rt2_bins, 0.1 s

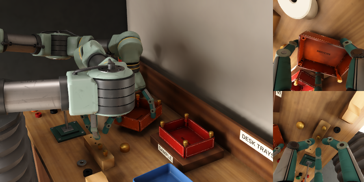R 414 20 99, 0 0 -100, -99 -17 0, 25, tips 0 -20 146, 18 10 147, -18 10 146. L 565 169 57, -3 -13 -99, 9 99 -13, 121, tips 0 73 147, 54 -31 150, -60 -36 149. Base. Camera 275 -928 686, 24 87 -43, 96 -29 -4

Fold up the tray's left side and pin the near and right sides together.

0 128 128 128 128 128 128 210 128 128 128 128 128 128 128 128 128 127 127 122 128 128 129 64 128 128 128 128 128 128 128 128 128 128 128 128
